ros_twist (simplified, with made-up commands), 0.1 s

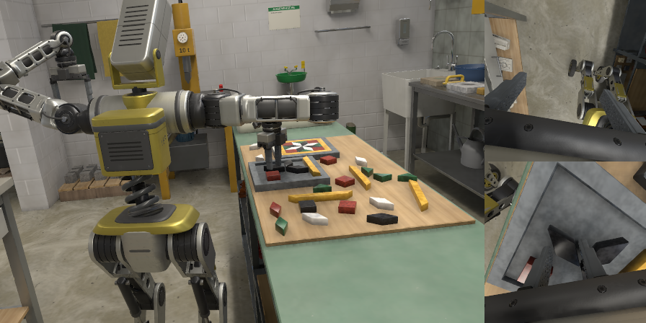R 250 -364 915, 0 0 -100, 82 -57 0, 40. L 281 339 1179, 0 0 -100, 0 -100 0, 110. Base. Camera -1105 -437 1368, 94 13 -31, 11 -99 -8

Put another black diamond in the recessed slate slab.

right_twist: {linear: {x: 0.000, y: 0.000, z: 0.000}, angular: {x: 0.00, y: 0.00, z: 0.00}}
right_gripper: {position: 0.045}
left_twist: {linear: {x: 0.000, y: 0.000, z: 0.000}, angular: {x: 0.00, y: 0.00, z: 0.00}}
left_gripper: {position: 0.110}
cmd_vel: {linear: {x: 0.000, y: 0.000}, angular: {z: 0.00}}
